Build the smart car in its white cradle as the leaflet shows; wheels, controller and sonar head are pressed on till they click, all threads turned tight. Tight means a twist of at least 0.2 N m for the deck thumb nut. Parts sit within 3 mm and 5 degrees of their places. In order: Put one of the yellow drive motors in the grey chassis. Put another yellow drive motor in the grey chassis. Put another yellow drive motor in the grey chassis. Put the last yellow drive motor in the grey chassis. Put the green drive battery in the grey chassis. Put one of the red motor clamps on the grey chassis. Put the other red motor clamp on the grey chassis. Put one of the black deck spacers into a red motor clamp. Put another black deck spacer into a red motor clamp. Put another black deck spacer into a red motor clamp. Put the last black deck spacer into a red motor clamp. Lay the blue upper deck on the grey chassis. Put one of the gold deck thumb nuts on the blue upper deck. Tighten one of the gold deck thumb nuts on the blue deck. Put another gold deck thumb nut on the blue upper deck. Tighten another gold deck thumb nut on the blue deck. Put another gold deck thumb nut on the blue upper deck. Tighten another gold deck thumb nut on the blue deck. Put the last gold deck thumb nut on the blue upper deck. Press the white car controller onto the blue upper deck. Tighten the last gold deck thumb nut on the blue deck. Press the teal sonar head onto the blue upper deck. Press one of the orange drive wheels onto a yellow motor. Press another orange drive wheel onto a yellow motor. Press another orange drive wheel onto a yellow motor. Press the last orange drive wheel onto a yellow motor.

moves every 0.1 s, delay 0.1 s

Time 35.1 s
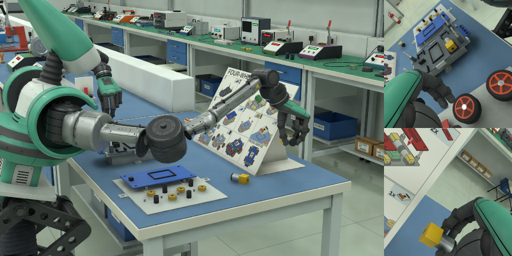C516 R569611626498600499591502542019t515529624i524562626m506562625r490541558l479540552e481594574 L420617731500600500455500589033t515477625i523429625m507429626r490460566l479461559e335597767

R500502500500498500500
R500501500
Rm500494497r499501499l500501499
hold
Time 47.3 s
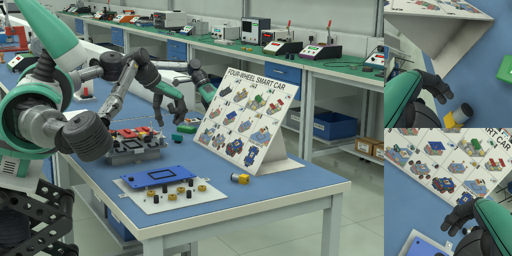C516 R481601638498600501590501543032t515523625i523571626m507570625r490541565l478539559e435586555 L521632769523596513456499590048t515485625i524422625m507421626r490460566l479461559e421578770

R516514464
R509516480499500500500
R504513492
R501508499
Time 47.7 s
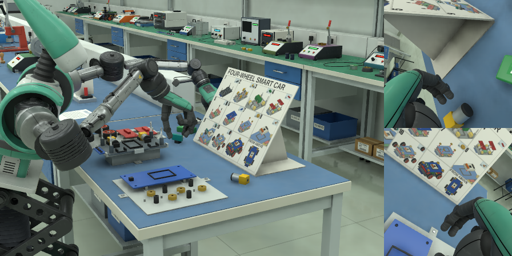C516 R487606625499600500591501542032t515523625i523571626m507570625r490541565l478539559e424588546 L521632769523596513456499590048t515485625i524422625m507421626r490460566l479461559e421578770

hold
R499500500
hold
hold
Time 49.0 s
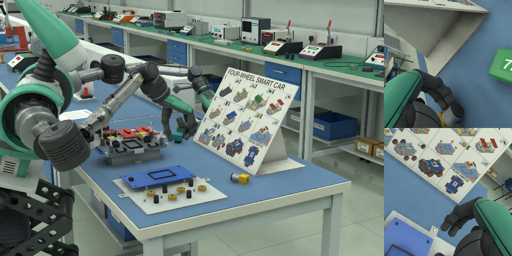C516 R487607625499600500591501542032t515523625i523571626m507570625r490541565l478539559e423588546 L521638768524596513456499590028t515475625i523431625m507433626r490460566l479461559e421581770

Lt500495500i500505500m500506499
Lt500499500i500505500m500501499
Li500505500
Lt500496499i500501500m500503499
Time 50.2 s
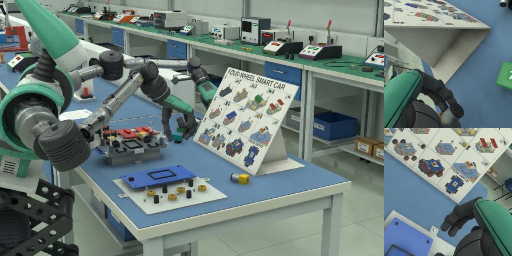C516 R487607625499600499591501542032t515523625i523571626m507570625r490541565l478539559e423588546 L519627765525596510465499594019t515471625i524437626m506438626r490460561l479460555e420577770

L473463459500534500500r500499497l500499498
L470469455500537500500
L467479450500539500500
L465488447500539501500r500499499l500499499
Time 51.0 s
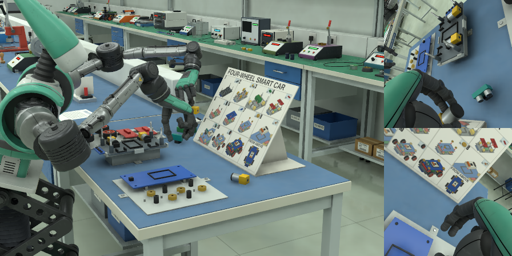C516 R487607625499600499591501542032t515523625i523571626m507570625r490541565l478539559e423588546 L494611726522596485560499580019t515471625i524437626m506438626r490459557l478459552e420569768

L470494455500531501500
L477498466500524501500e513513491
L484502478500516500500e512528498
L491506489499509500500
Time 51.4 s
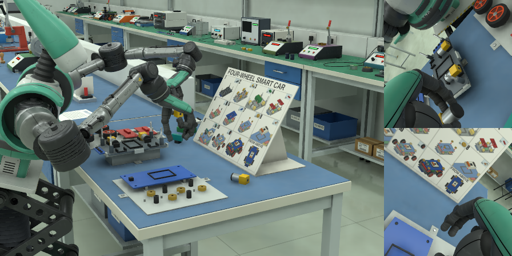C516 R487607625499600500591501542032t515523625i523571626m507570625r490541565l478539559e423588546 L482609709514597479586499550019t515471625i524437626m506438626r490458556l478458551e424569764

L496505496499504500500
Lt500485496i499508497m500509496r500499499
hold
hold
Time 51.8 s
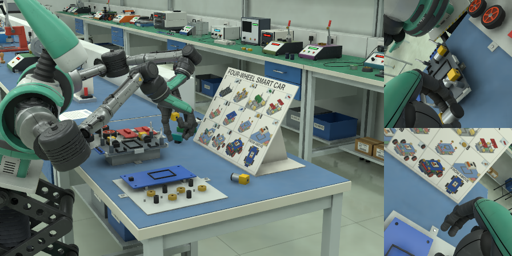C516 R487607625499600500591501542032t515523625i523571626m507570625r490541565l478539559e423588546 L480611707513597477589499545018t515471625i524438625m506438626r490458556l478458551e426575764

L500500500
hold
hold
L496492501e497491501
L492482503e493485503
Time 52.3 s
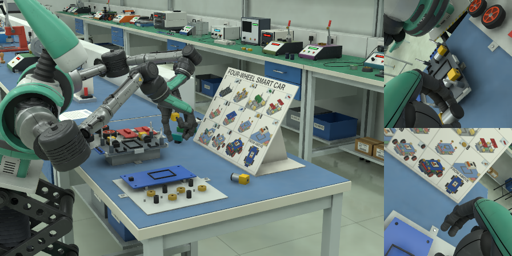C516 R487607625499600500591501542032t515523625i523571626m507570625r490541565l478539559e423588546 L480611707512597477589499545018t515472625i524438625m506438626r490457556l478458551e426575764

L486467508e489481506
L481458512
L481461512
L484472509500501501500
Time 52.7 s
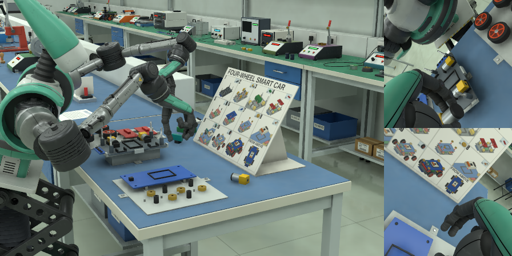C516 R487607625499600500591501542032t515523625i523571626m507570625r490541565l478539559e423588546 L475598711513596477589499545018t515472625i524438625m506438626r490457556l478458551e421568766

L490488505
L496498502
L499502501
hold
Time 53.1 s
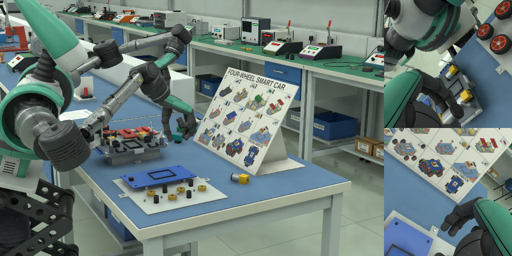C516 R487607625499600500591501542032t515523625i523571626m507570625r490541565l478539559e423588546 L471594713512597477589500545018t515472625i524438625m506438626r490457556l478458551e418566768

hold
hold
B499497500
B495489500
Li499506498 B489477500
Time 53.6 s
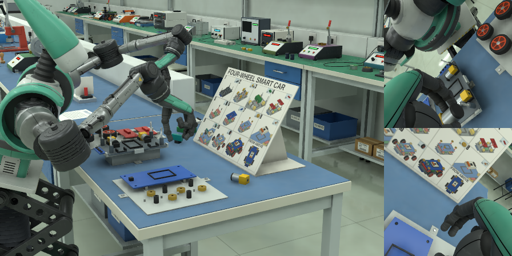C516 R487607624499600499591501542032t515523625i523571626m507570625r490541565l478539559e423588546 L471594713512597477589500545018t515472625i524438625m506438626r490457556l478458551e418566768

B484465500
B481458500
B479455500
B480456500
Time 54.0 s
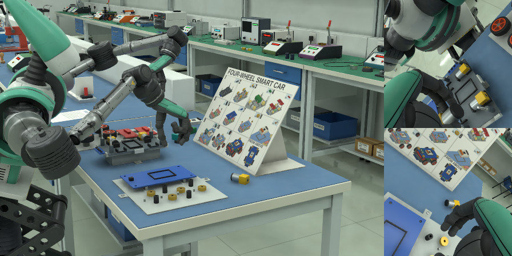C516 R483607609499600500591501542032t515523625i523571626m507570625r490541565l478539559e420588533 L467594697512597477589500545019t515471625i524438625m506438626r490457556l478458551e415566755

B482461500
B487471500
B492483500
hold
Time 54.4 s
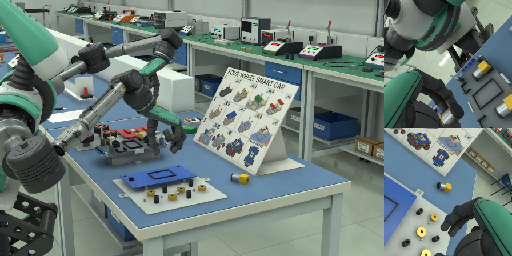C516 R478607593499600500591501542032t515523625i523571626m507570625r490541565l478539559e415588516 L463593681512597478589500545019t515471625i524438625m506438626r490457556l478458551e410566738

hold
hold
hold
hold
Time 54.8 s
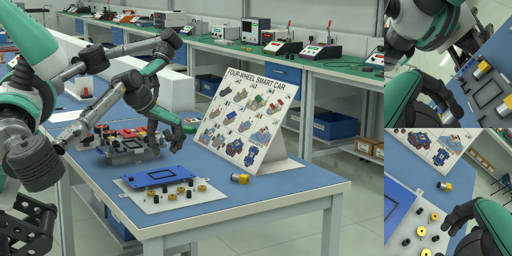C516 R478607594499600499591501542032t515523625i523571626m507570625r490541565l478539559e415589515 L463594682512597477589500545019t515472625i524438625m506438626r490457556l478458551e410566737

hold
hold
hold
R506502504500498500500t500495500i500504500m500505500 L499507500501500497500
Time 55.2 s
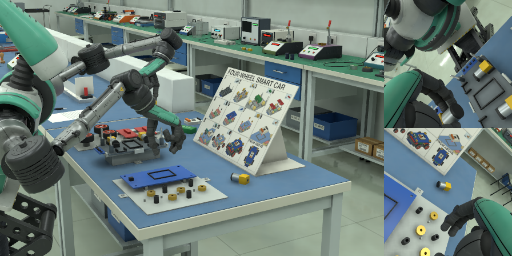C516 R478607593499600500591501542032t515523625i523571626m507570625r490541565l478539559e415588515 L463594681512597477589500545019t515471625i524438625m506438626r490457556l478458551e410566737

R515505509500496500500t500492500i500508500m500509500 L498515500503499494500
R528511518500492500500 L497526500504499492500
R539516525500488500500 L498533500504499491500
R547519530500486500500t500498500 L499537499503500494500
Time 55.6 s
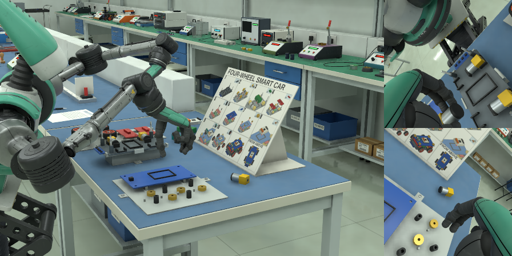C516 R486610598499600499587501549047t515516625i523578626m507578625r490541565l478539559e420590518 L462601682520596481589491545019t515471625i524438625m506438626r490457556l478458551e408567740

R551520532500485499500 L499536499
R553521533501485499500e535508538 L499533497501501499500
R553521533501485499500 L499529498e499503502
R553520533501485499500 L500521498e499499500
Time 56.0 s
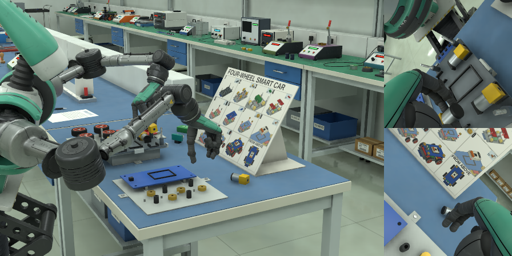C516 R506619610498600500575502566049t515515625i523579626m507579625r490541565l478539559e435594531 L462616681524596483588485544019t515471625i524438625m506438626r490457556l478458551e406571743

R550520532500485499500 L500513499
R543522527500488498500 L499507500
R534522521500491498500
R521518512501494499500
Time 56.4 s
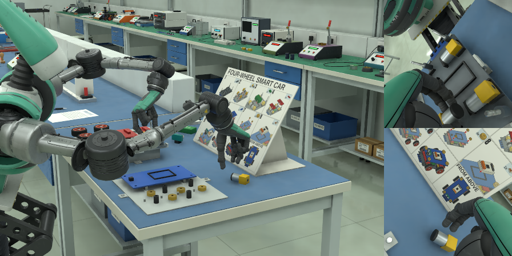C516 R525628622498600499561502579049t515515625i523579626m507579625r490541565l478539559e446596551 L462621681524596483588485544019t515471625i524438625m506438626r490457556l478458551e406571743

R510512506501497499500
hold
hold
R500499500
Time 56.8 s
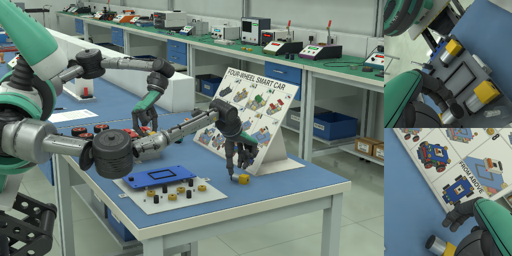C516 R529632624498600500558501581049t515515625i523579626m507579625r490541565l478539559e449598558 L462621681524596483588485544019t515471625i524438625m506438626r490457556l478458551e406572743

L500499500
hold
R500502500t500506500i500494500m500495500 L500500500499501500500
R499508500 L500502500498503499500
R499513500t500505500i500494500m500495501 L500504500497503499500
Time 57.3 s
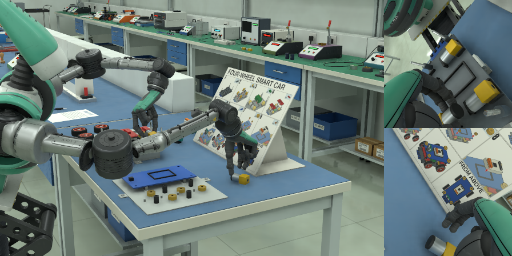C516 R529633624499600500558501581043t515518625i523575626m507576625r490541565l478539559e449598558 L462621681524595482589486543019t515471625i524438625m506438626r490457556l478458551e406572743

R500515500t500505500i500494500m500495501 L500506500498503499500
R500513499t500504500i500494500m500495500 L499506500
R500509500t500505500i500494500m500494500 L498504499499501500500
R499504500t500505500i500494500m500494500 L497503500
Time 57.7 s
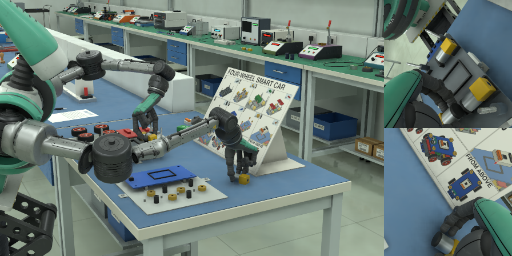C516 R529638624499600500558501581030t515523625i523568626m507570626r490541565l478539559e448600558 L462624681524595479590486541019t515471625i524438625m506438626r490457556l478458551e406573743

Rt500505500i500494500m500494500 L498502500499500501500
Rt500505500i500493500m500494500 L499502501499500503500
Rt500501499i500498499m500494499 L501502501497500505500
Rt501505499i500497499m499498499 L502503502497500507500
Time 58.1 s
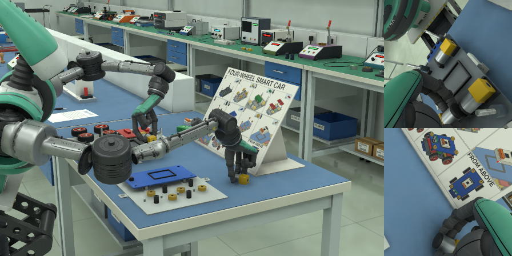C516 R529639624499600500558501581021t515527625i524562626m507563626r490541565l478539559e448601557 L462624681522595478591489541019t515472625i524438625m506438626r490457556l478458551e406574743

Rt501512497i499495498m499497498r500500498l501500499 L502503502497500507500
Rt501517496i499493498m499495498r500500497l501500497 L501503501497500505500
Ri499492497m500494497 L501503500498500504500
R500496500i499491497m500493497r500500497l501500497 L500502500t502485496m500509496
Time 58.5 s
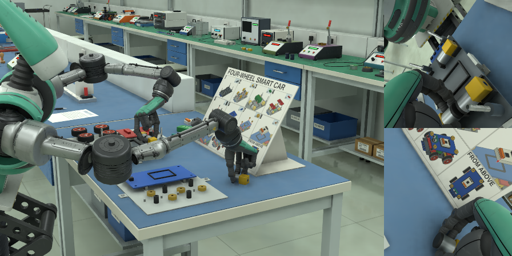C516 R529639624499600500558501581019t515528624i524562626m506563626r490541563l479539557e448601557 L462626681514595473591498541019t515472625i524438625m506438626r490457556l478458551e408575742

R500491500r500500497
R497481501500501500500t502516496l500501498
R493471503500502500500i498492498r500500497l500500498
R484464507500505500500
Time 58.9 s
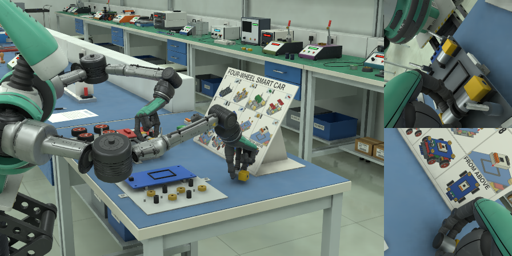C516 R529635625499600500559501581019t515528625i524561625m506563625r490540560l479540554e448600557 L462627681512596473591500541019t516472625i524438625m507438625r490457556l478458551e409576741

R471462513500508500500r500501497l500501498e497485485
R460463518500511500500e496484482
R453464521500513500500
R450465523500514501500r500501499l500501499
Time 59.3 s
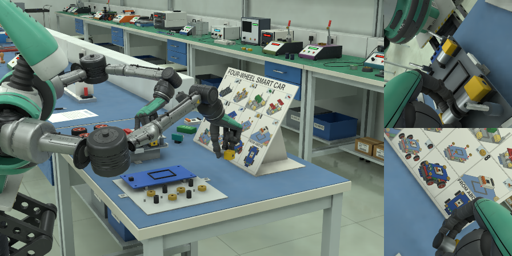C516 R517620630499600500568500573019t515528625i524562626m506563625r490541557l478541552e447594552 L462627681512596473591500541019t516472625i524438625m507438625r490457556l478458551e409576741

R449464524500515501500
R450464524500515500500
R450465523499515500500r499501499
R455470521499513501500e503478513
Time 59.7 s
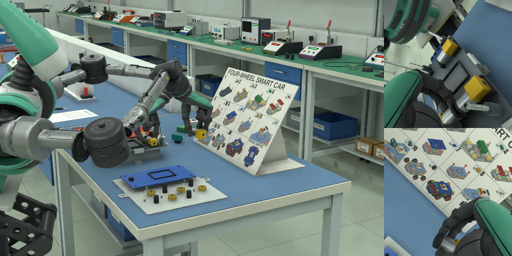C516 R497606640500600500582500557019t515528625i524562626m506563625r490542556l478541551e447588551 L462627681512596473591500541019t516472625i524438625m507438625r490457556l478458551e409576742

R462480517500511501500
R474491512500508501500
R486501507
R495503503
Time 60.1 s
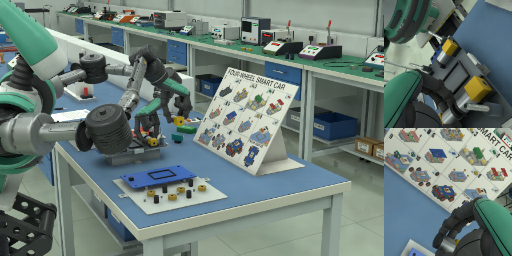C516 R484599646500600500589501545019t515528625i524562626m506563625r490543556l478542551e448581555 L462627681512596473591500541019t516472625i524438625m507438625r490457556l478458551e409576741

hold
hold
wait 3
L499500501t500485496i498506499m499509496
hold
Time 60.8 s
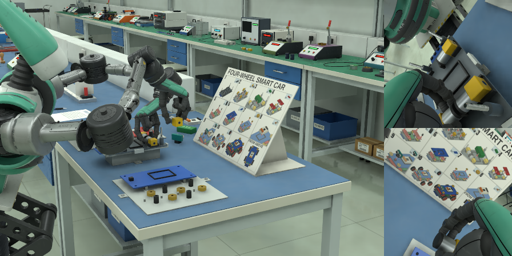C516 R483600646499600500589501545019t515528625i524562626m506563625r490543556l478542551e448582556 L462627681512596473591500541019t516472625i524438625m507438625r490457556l478458551e409576741

hold
hold
R499500500500501500500 Lt500492498i500503499m500505498
Lt501500500i501500500m501500500
Lt500501500i500499500m500499500
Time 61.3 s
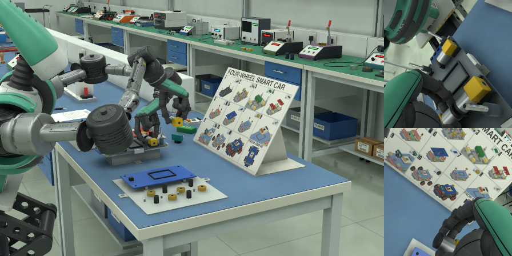C516 R483600646499600500589501545019t515528625i524562626m506563625r490543556l478542551e448582556 L462627681512596473591500541019t515472625i523437625m506438625r490457556l478458551e409576742

L500499500t500501500i500498500m500498500
L500494500t500501500i500497500m500498500
R500499500 L499487500t500502500i500497500m500497500
L499474500t500505500i500494500m500494500r500501504l501502502
L499465500t500503500l500501502
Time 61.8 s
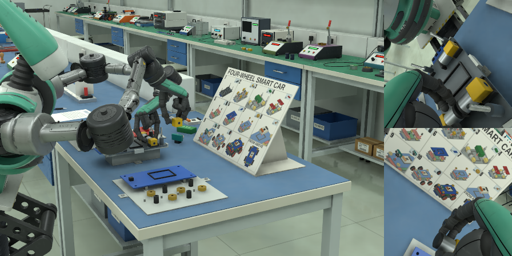C516 R483600646499600500589501545019t515528625i524562626m506563625r490543556l478542551e448582556 L462624681512596473591500541025t515474625i523434626m507435626r490457556l478458551e408575742

L499458500500499500500r500502506l500501504
R499499501 L499458500501497500500i501499500r500501504l500501503
R492500504 L501462504502490501500l501502504
R482500508499500501500 L504470509503481503500t500499500r500500502
